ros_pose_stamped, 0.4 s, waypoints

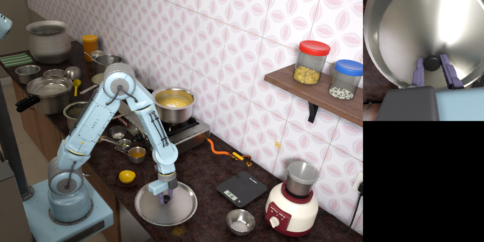R 370 -212 84, 0 -19 -98, -100 0 0, 31. Base. Camera -242 -935 1061, 56 62 -55, 77 -64 6
pose: {position: {x: 0.3705, y: -0.2120, z: 0.0844}, orientation: {x: 0.705, y: -0.703, z: 0.066, w: 0.069}}
gripper: {position: 0.0308}
base: {forward: 0.0000, left: 0.0000, turn_left: 0.000}

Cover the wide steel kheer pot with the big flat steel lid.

pose: {position: {x: 0.4486, y: -0.1172, z: 0.1811}, orientation: {x: 0.825, y: -0.557, z: 0.076, w: 0.057}}
gripper: {position: 0.0000}
base: {forward: 0.0000, left: 0.0002, turn_left: 0.000}
